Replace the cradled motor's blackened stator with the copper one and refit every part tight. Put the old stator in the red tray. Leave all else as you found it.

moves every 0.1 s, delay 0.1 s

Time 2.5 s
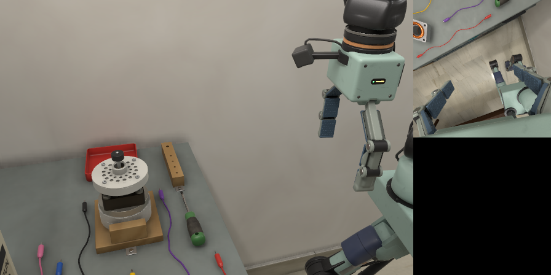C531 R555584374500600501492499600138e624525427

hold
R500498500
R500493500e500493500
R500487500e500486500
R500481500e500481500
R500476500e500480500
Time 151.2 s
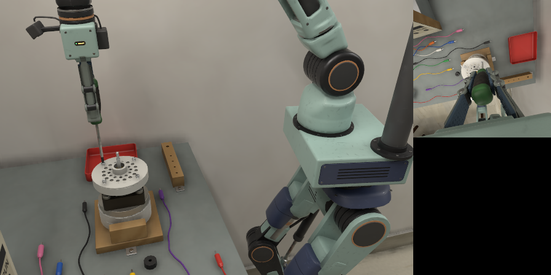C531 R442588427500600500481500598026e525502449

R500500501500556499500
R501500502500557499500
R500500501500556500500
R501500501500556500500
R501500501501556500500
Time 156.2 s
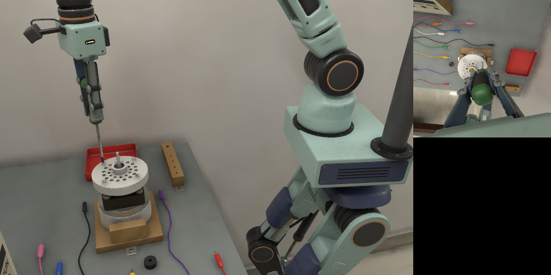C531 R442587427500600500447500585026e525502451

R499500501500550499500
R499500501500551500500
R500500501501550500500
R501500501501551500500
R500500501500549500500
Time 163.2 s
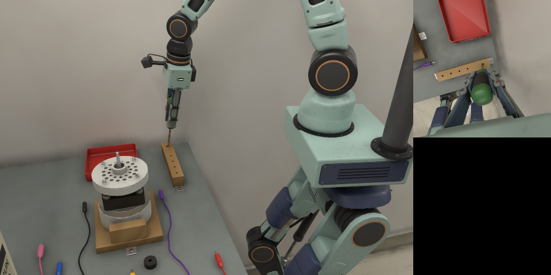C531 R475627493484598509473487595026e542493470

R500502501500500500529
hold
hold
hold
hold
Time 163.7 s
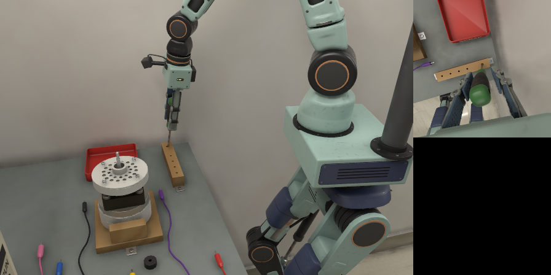C531 R475628494484598509473487595054e542493470

hold
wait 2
R502484499
R504468498
R506455496
R506452494
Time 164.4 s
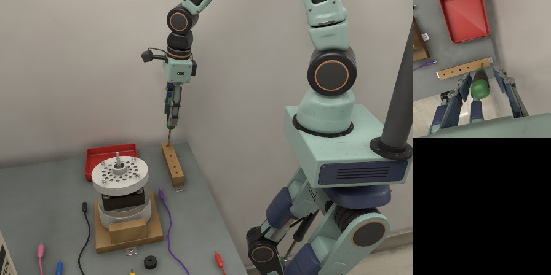C531 R476623493484598509473487595056e548490468

R502455485499503499500
R497464474498506498500
R489479461498509497500
R483492453497511497500
R481498449497513497500
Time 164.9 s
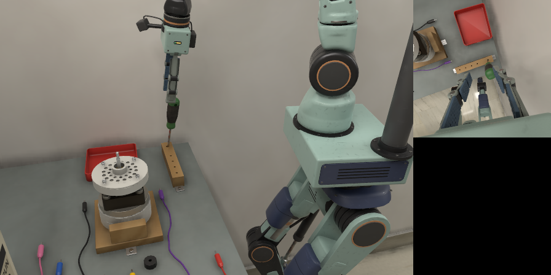C531 R476601485485599508478488597056e560487463

R481498448497513497500
R481497448497512497500
R481497449496512498500
R481498449496513498500
R482498449496513497500
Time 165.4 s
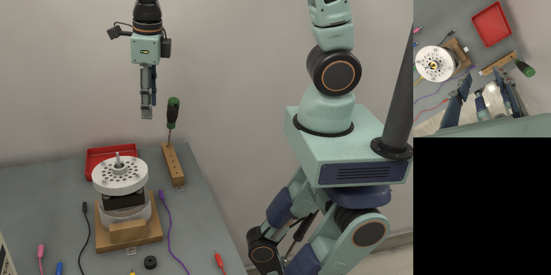C531 R465599455493600506503494600056e549490459

R481498449497513497500
R481499450497512498500
R483505452497512498500
R485514459497510498500
R490529475498506499500
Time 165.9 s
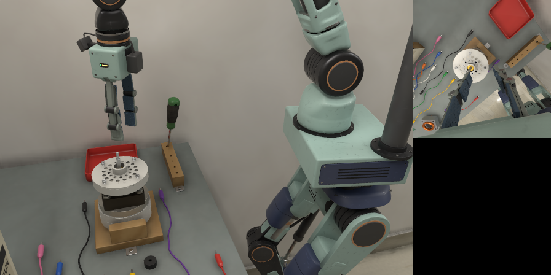C531 R456599428499600502527498596056e534496452

R496541492
R500539501
R500529501499500501500
R501515500
hold
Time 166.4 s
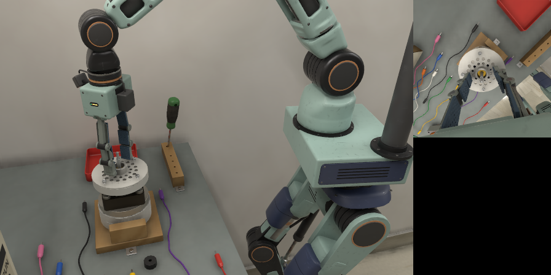C531 R453616421500600500532499595056e524502448

R500500500
hold
R500500500500500500460
R500500501500500500460
R500500501500500500460
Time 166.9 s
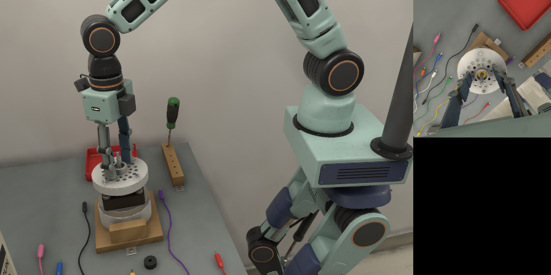C531 R453617421500600500532500595054e524503448

R500500500500500500460
R500500500500500500467
hold
hold
hold
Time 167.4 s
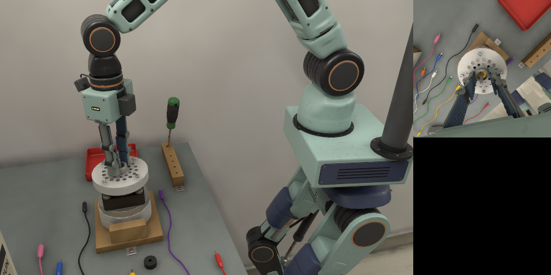C531 R453617421500600500532500595032e524503448

R500484500
R500466500
R501452500
R502447500
R508447499
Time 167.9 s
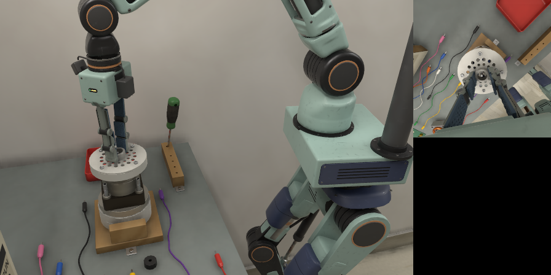C531 R453605421499600500532500595032e529499449

R518456497500500499500
R533480494
R545507492
R550521491
R551525492
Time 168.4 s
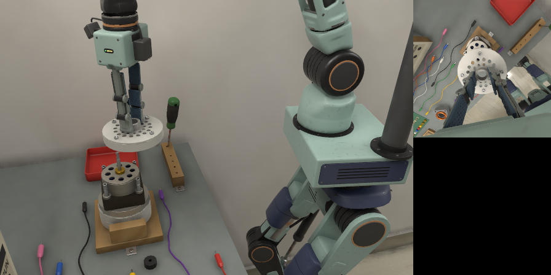C531 R466590419500600500532500595032e544492451

R546530493
R541536493
R533542494
R527548495
R520551497
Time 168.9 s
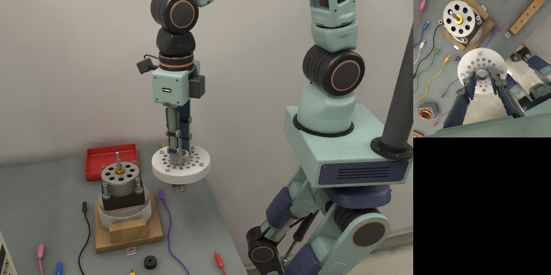C531 R490608415500600500532500595032e554489451

R514553498
R510554499
R506553499
R503547500
R501540500
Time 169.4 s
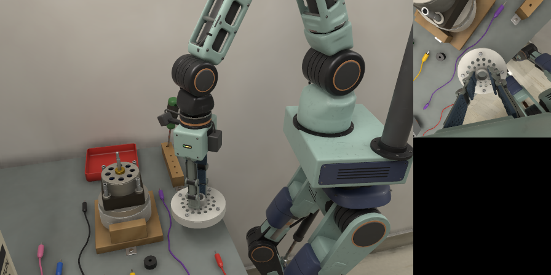C531 R497637414501600500532500595032e539495444

R500530500500501500500
R500520500
R500510500
hold
hold
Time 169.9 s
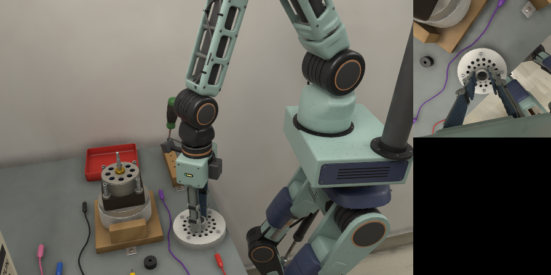C531 R497651414501600500532500595032e528502438

R500502500500500500512
hold
hold
hold
hold
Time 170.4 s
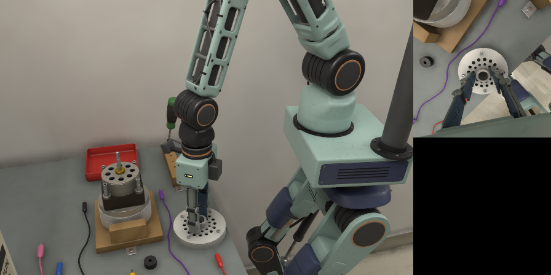C531 R497651414501600500532500595043e528502438

hold
R500485501500500500540
R499469501500499500540
R495456501499497500540
R489452501500495500540
R479452503500492500536
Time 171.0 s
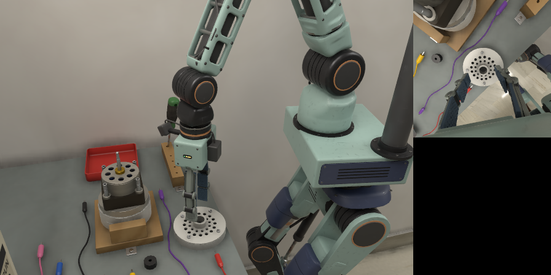C531 R496637415500600499530501595071e536497443

R471457504500489500500
R462465505500485500500
R455472507500482500500
R451479508500481500500e477509508
R448482508500480500500e472512508
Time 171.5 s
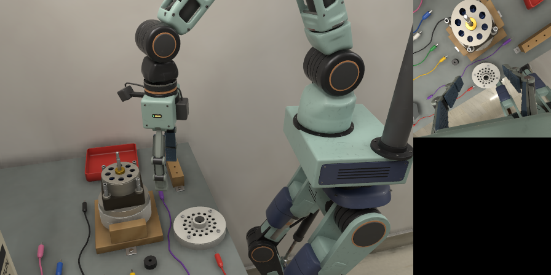C531 R477617417500600499504501600100e540493450

R449485509500480500500
R452490508500481501500
R465510506500486501500
R480530503500492501500
R492535501
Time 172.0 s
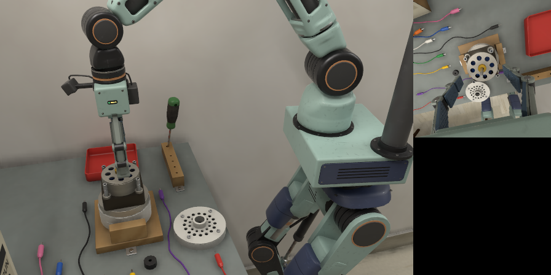C531 R455614421501600500474501597100e525501453

R498527500
R501515500
hold
R500500500
hold
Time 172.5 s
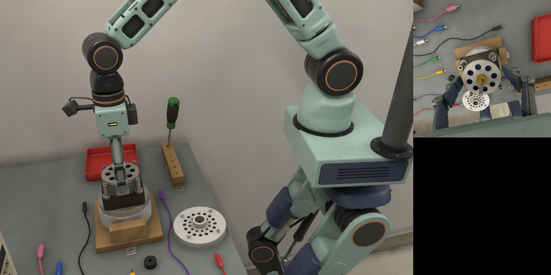C531 R453626421500600500472500596100e519506452

R500500500500500500460
R500500500500500500460
R500500500500500500460
R500500500500500500460
R500500500500500500490
